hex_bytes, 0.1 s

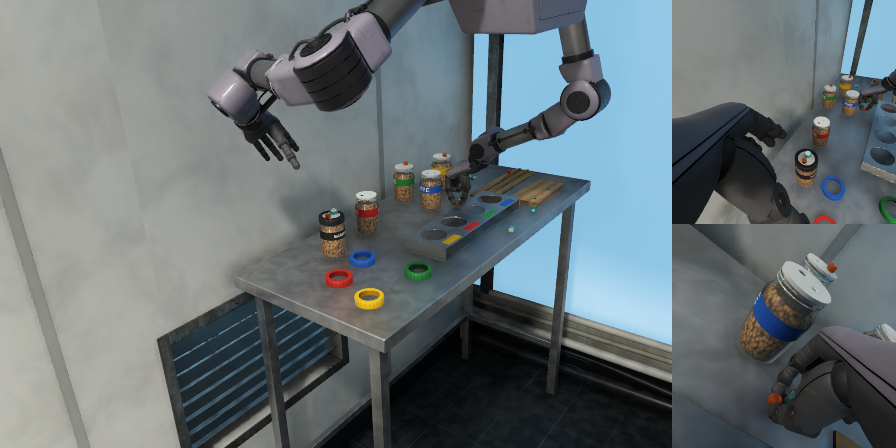R 328 668 1684, 0 100 0, -73 0 69, 1, tips 14 34 124, 21 57 126, 5 44 71, -11 40 63, -27 38 57. L -118 366 1241, 49 87 7, 15 0 -99, 96, tips 15 12 123, 26 -105 124, 5 -106 125, -16 -106 122, -40 -102 103. Base. Camera 687, -3 39 92, 100 7 0

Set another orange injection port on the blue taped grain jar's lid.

8007FF7CD8008007F2FF27FE7EA80C8008008008008008008008008007FF8007F1800800800800800800000800800800800800800800800800800800800800800800800800800
